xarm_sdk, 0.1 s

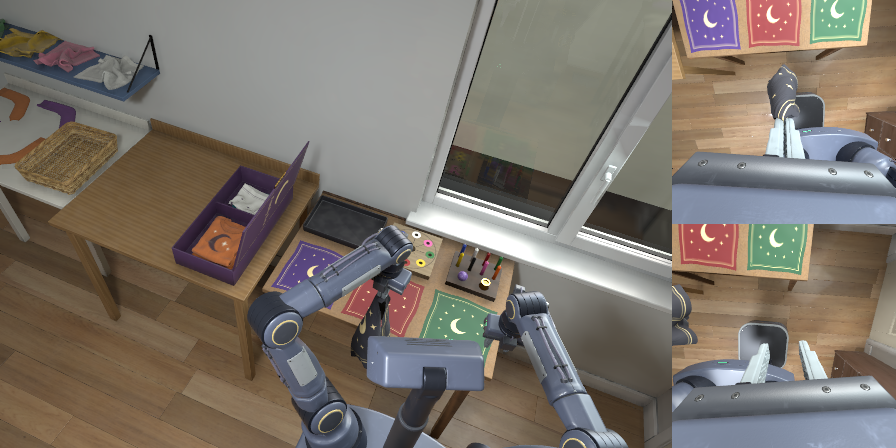R 359 -165 452, 14 0 -99, 17 -99 2, 39. L 348 152 502, 11 0 -99, -14 -99 -1, 2. Base. Camera -401 54 1564, 64 21 -74, 39 -92 7
right.set_servo_cartesian([358.9, -165.0, 452.1, 178.8, -7.9, 9.9])
right.set_gripper_position(302)
left.set_servo_cartesian([347.5, 152.4, 501.5, -179.4, -6.1, -8.0])
left.set_gripper_position(14)
base.move(0.0, 0.0, 0.0)

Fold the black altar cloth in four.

right.set_servo_cartesian([358.9, -165.4, 452.0, 178.7, -7.9, 9.9])
left.set_servo_cartesian([347.6, 152.0, 501.6, -179.5, -6.2, -8.0])
left.set_gripper_position(0)
base.move(-1.0, 36.6, 0.0)
